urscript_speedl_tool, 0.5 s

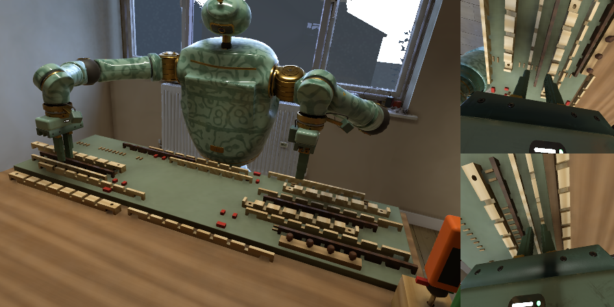R -446 378 787, 0 100 0, -36 0 -93, 16. L 209 327 687, 0 100 0, -36 0 -93, 30. Base. Camera 1231, 3 39 92, 100 -8 0

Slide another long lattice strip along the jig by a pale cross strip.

speedl(in_tool([0.124, 0.023, 0.031, 0.00, 0.00, 0.00]), a=5) # right
rq_move(218) # right
speedl(in_tool([0.000, 0.000, 0.000, 0.00, 0.00, 0.00]), a=5) # left
rq_move(185) # left
set_base([0.000, 0.000, 0.000])
